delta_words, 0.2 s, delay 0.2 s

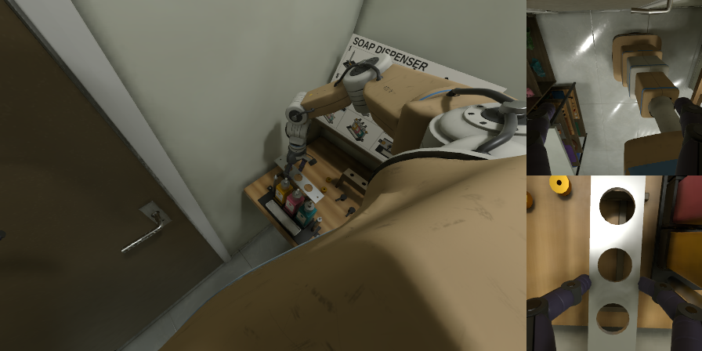R 136 657 468, 7 99 -9, -77 0 -64, 47, tips 0 -32 145, 0 32 146. L -380 222 22, 12 98 -14, 77 0 64, 126, tips 0 75 146, 0 -74 147. Base. Head -40 55. Camera 1585, 0 82 57, 100 0 0

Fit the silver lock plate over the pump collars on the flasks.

R right 34 up 76 near 18 tipnear 3 tipright 2 close 15t500529489i500459482 L right 1 tipaway 0 B500500500
